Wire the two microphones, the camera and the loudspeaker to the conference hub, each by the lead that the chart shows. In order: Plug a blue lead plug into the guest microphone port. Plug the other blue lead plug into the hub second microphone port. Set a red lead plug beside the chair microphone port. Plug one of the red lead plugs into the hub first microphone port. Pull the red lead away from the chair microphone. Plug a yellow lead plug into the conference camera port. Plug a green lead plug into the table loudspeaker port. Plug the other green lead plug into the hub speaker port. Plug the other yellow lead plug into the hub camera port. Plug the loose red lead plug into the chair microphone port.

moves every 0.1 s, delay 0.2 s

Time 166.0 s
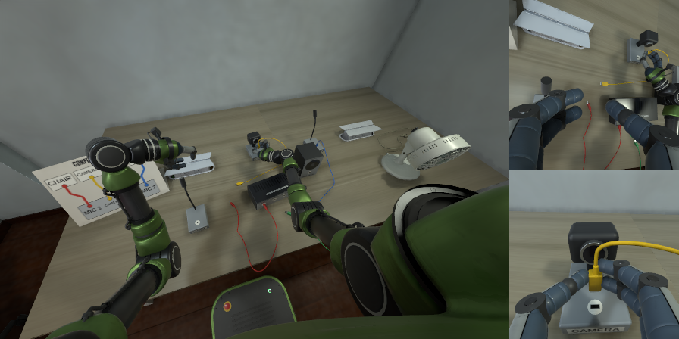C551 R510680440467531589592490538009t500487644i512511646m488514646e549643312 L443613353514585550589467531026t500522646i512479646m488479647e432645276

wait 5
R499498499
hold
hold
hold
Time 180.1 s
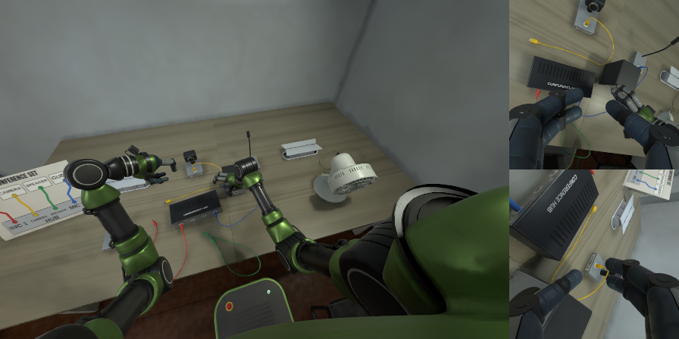C551 R456678366423561519439421504026t500478646i512521647m488522647e534653287 L422626347514588545579463548026t500522646i512479646m488479647e426650264

R469527459506463472500 L485509494499496498500
R471528459505463471500 L486509494499496498500
R474529459505463470500 L486509494499496498500
R476529459505464470500 L486508495498496498500
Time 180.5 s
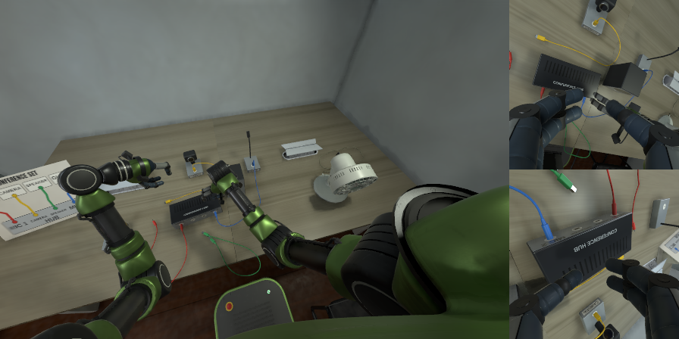C551 R445688351446584492423447466026t500478646i512521647m488522647e522649289 L416630345515588544576461553026t500522646i512479646m488479647e426651261

R480529459506465470500 L486508495499496498500
R484529460506466470500 L488508495499496498500
R489526463506469472500 L489507495499496498500
R492521468506473476500 L492506496499497498500
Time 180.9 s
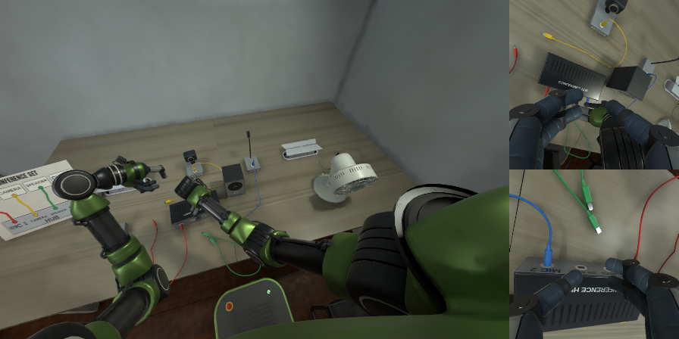C551 R438700337487598483432479430026t500478646i512521647m488522647e507642287 L411633343515589543572460557026t500522646i512479646m488479647e425651259

R496515477505480483500 L494504497
R498510484504487489500 L497503498
R500505492502493494500 L499501499500499500500
hold
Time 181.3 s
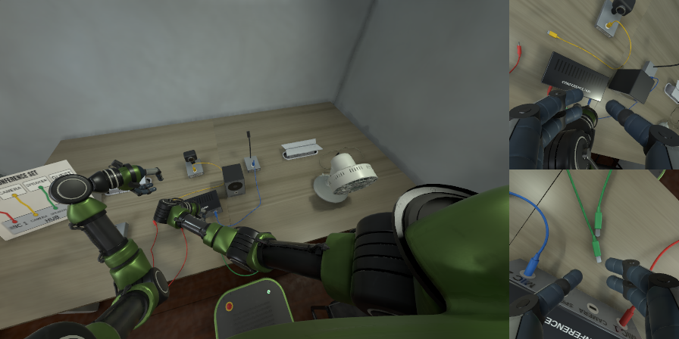C551 R437706328516598489451498413026t500478646i512521647m488522647e498637283 L408635343516589543570459559026t500522646i512479646m488479647e425652258

hold
hold
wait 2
L502498499
R502500499 L503498499
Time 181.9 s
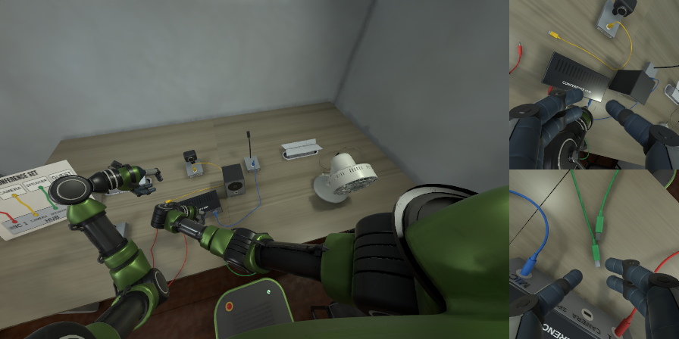C551 R437707327518598490453500412026t500478646i512521647m488522647e496637283 L408635343515589543569459560026t500522646i512479646m488479647e425652258

hold
hold
hold
R502504499500499500500
R503511497500498500500
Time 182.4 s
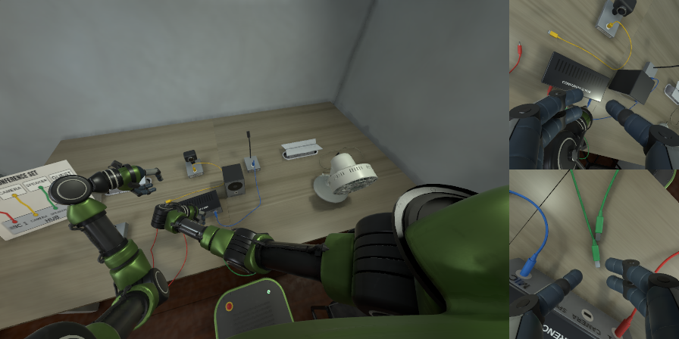C551 R437707327518598490453500412026t500478646i512521647m488522647e496637283 L408635343515589543569459560026t500522646i512479646m488479647e425652258

R506521495499497500500
R507527494499496501500
R507529494499496501500
R506526495
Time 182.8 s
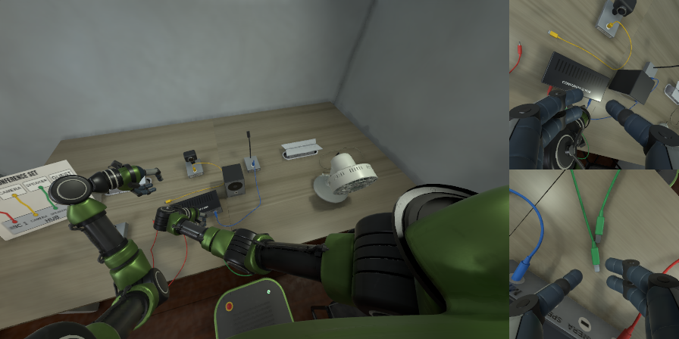C551 R438713326519598490456499410026t500478646i512521647m488522647e497637282 L408635343515589543569459560026t500522646i512479646m488479647e425652258

R504521497
R503516498
R502512499
R502508499
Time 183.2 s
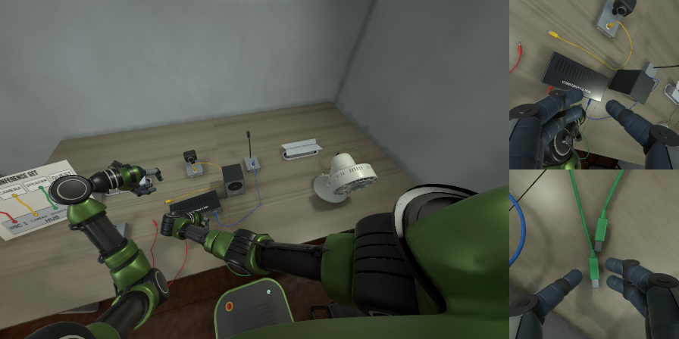C551 R439722325518598490458498409026t500478646i512521647m488522647e496637282 L408635343515589543569459560026t500522646i512479646m488479647e425652258

hold
hold
hold
Rt500505500i500495500m500496501
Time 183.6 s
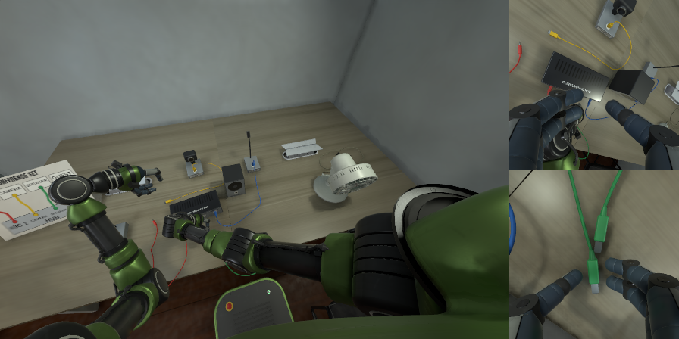C551 R439724325518598490458498409026t500478646i512521647m488521646e495636283 L408635343515589543569459560026t500522646i512479646m488479647e425652258

hold
Rt500505500i500495500
Rt500505500i500495500m500495500
Rt500505500i500495500m500494500
Rt500505500i500495500
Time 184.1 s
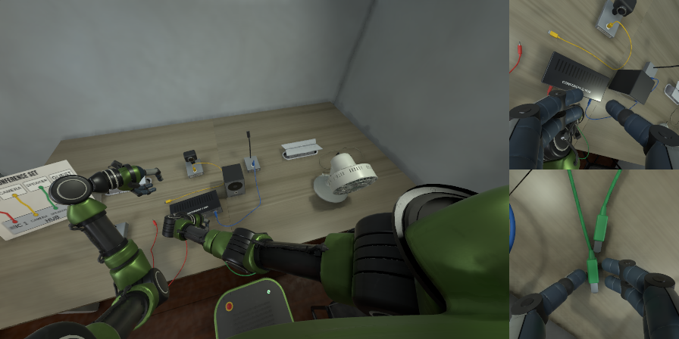C551 R439724325518598490458498409017t500483646i512516647m488519647e495636283 L408635343515589543569459560026t500522646i512479646m488479647e425652258

Rt500505500i500495500m500495500
Rt500501500i500499500m500495500
Rm500495500
Rt500505498i500496498m500498499
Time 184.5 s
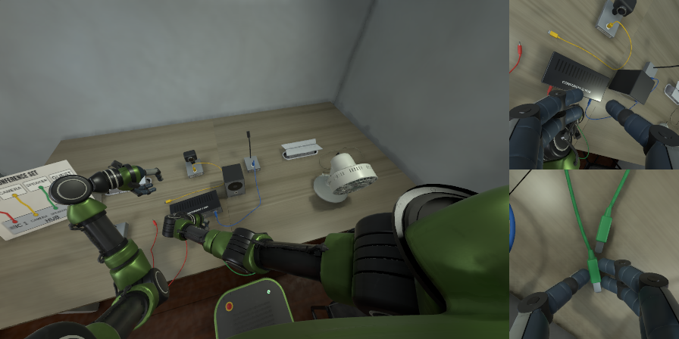C551 R439724325518598490458498409009t500487646i512513647m488514647e495636283 L408635343515589543569459560026t500522646i512479646m488479647e425652258

Rt500510496i500492497m500496498
Rt500513494i500490496m500493497
hold
Rm500492497
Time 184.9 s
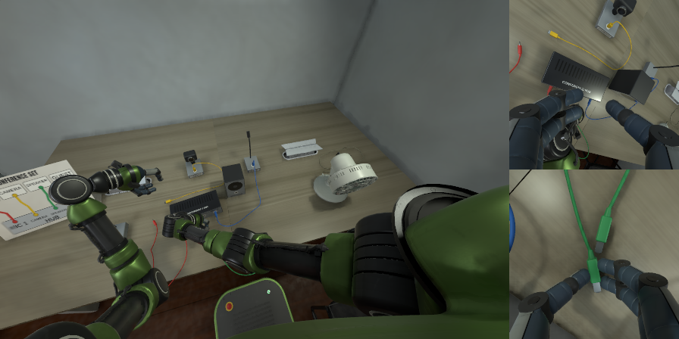C551 R439724325518598490458498409007t500489645i512512647m488514646e496636283 L408635343515589543569459560026t500522646i512479646m488479647e425652258

Rt500510496i500490496
R503499500
R502496500
R502492500
